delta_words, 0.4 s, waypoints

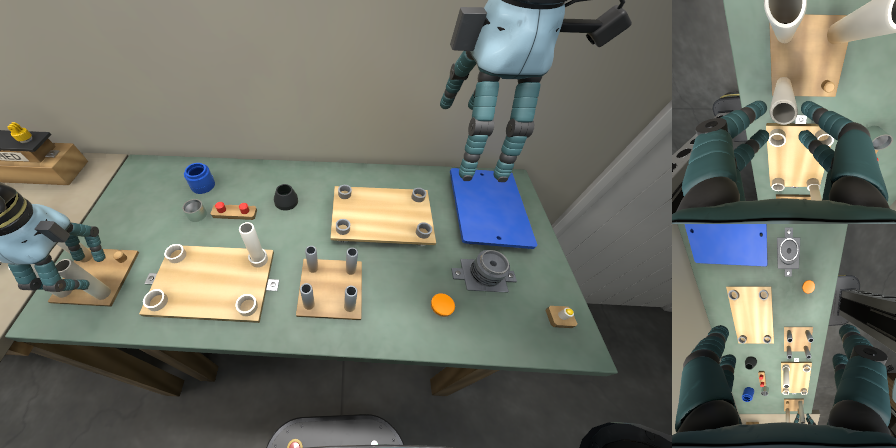R 162 224 305, 0 100 0, -5 0 -100, 112, tips 19 -66 131, 19 66 131, -19 66 131, -19 -66 131. L -423 446 240, 0 100 0, 5 0 100, 35, tips 19 25 131, 19 -26 132, -19 -25 131, -19 25 131. Base. Camera 556, 0 80 60, 100 0 0

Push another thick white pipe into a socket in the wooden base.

R right 0t500500500i500500500m500500500r500500500 L down 1 tipaway 0 close 11t500495499i500506500m500505500r500496500 B500500500
